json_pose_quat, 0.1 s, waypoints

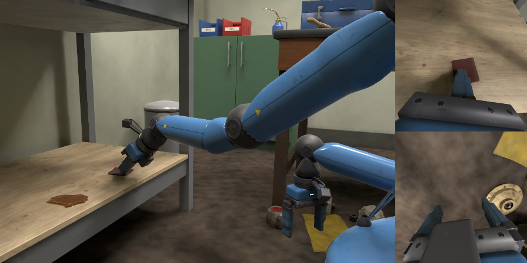R 432 90 157, 0 0 -100, 0 -100 0, 94. L 786 516 268, 58 43 -69, 60 -80 0, 0. Camera -259 665 590, 92 -35 -19, -36 -93 1
{"right": {"position": [0.432, 0.090, 0.157], "rotation": [0.000, -1.000, 0.000, 0.000], "gripper": 0.094}, "left": {"position": [0.786, 0.516, 0.268], "rotation": [0.123, -0.871, -0.291, -0.376], "gripper": 0.000}}

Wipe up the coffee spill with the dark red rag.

{"right": {"position": [0.432, 0.089, 0.157]}, "left": {"position": [0.770, 0.518, 0.263], "rotation": [0.116, -0.882, -0.308, -0.336]}}
